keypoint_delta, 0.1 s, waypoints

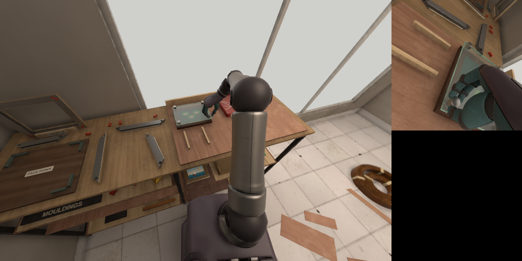R 86 538 567, 0 100 0, -98 0 -20, 10, tips 14 35 123, 24 60 125, 6 60 125, -10 43 56, -22 42 51. Base. Camera 609, 0 77 64, 100 0 0

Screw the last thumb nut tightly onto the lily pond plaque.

R500503501489501503511501498t501519492i498489496m500490496r500500500l501499501 B500499500
